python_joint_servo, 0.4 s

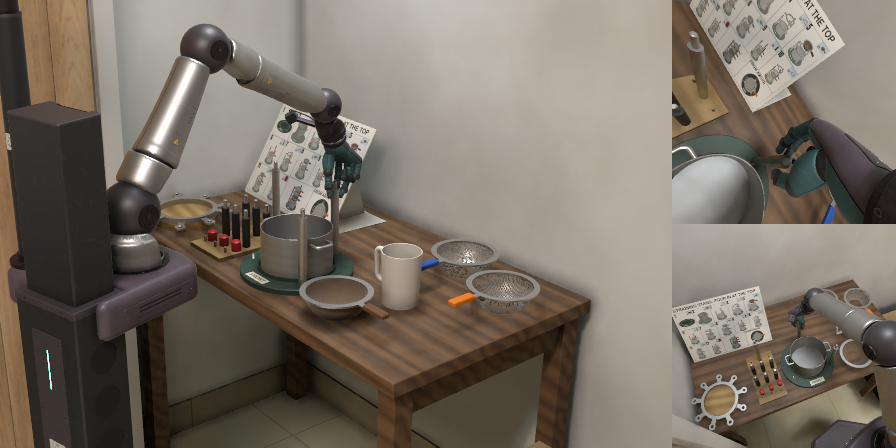R joints 3 37 -9 81 17 39 -28, 639 -62 175, -21 -5 -98, 97 12 -22, 22, tips 15 28 124, 24 65 125, 6 65 125, -10 40 66, -21 39 59. Torso joints 610. Base. Camera -1103 -1334 937, 75 55 -36, 59 -81 1
arm.servo_j([0.056, 0.645, -0.150, 1.414, 0.296, 0.688, -0.480])
arm.gripper.move(0.022)
arm.move_thumb(0.015, 0.028, 0.124)
arm.move_index(0.024, 0.065, 0.125)
arm.move_middle(0.006, 0.065, 0.125)
arm.move_ring(-0.010, 0.040, 0.066)
arm.move_little(-0.021, 0.039, 0.059)
torso.move(0.610)
base.move(0.000, 0.000, 0.000)

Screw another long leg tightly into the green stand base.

arm.servo_j([0.329, 0.823, 0.210, 1.100, 0.273, 1.175, -1.531])
arm.move_ring(-0.010, 0.041, 0.065)
torso.move(0.608)
